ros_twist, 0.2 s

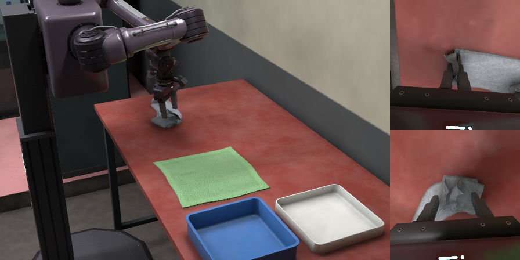R 386 62 853, 12 9 -99, -78 -61 -15, 64. L 408 252 816, 1 -5 -100, 14 -99 5, 8. Base. Camera -182 -1650 1693, 32 83 -46, 93 -37 -2

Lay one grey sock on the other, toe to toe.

right_twist: {linear: {x: -0.049, y: -0.213, z: 0.093}, angular: {x: -0.03, y: 0.11, z: -1.23}}
right_gripper: {position: 0.070}
left_twist: {linear: {x: 0.001, y: -0.004, z: 0.001}, angular: {x: 0.00, y: 0.00, z: 0.00}}
left_gripper: {position: 0.006}
cmd_vel: {linear: {x: 0.000, y: 0.000}, angular: {z: 0.00}}
